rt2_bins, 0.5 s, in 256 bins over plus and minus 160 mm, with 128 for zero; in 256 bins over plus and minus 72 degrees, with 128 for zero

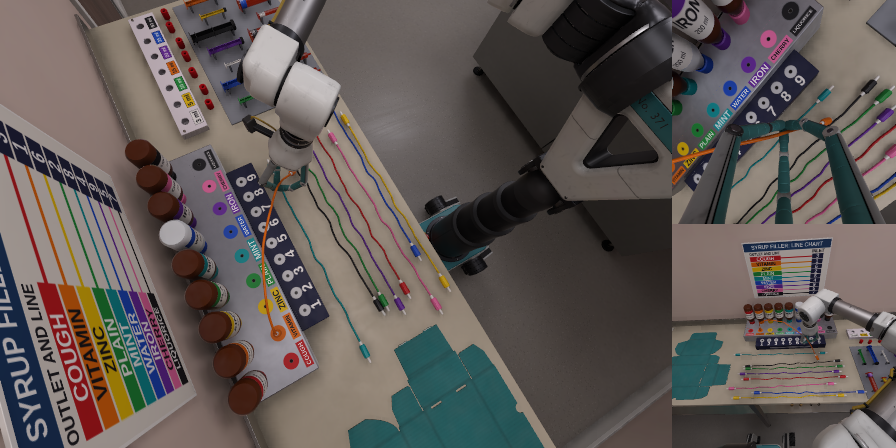R 574 -298 111, 27 -7 -96, -94 -20 -26, 0, tips 0 -3 201, 3 4 201, -5 3 201. Base. Camera 624 -16 784, -18 -20 -96, -88 48 7

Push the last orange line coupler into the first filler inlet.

0 131 119 136 128 128 128 241 128 128 128 128 128 128 128 128 128 128 128 128
